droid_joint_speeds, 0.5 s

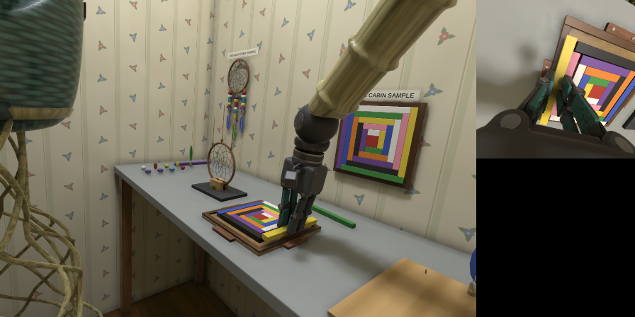R joints 104 50 33 118 -103 -38 67, 565 -278 47, 1 14 -99, 0 99 14, 15. Torso joints 778. Camera 105 -618 289, 63 75 -18, 77 -63 8

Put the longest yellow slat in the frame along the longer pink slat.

[-0.03, 0.02, 0.01, -0.02, 0.06, 0.08, -0.09, 1.00, 0.000]
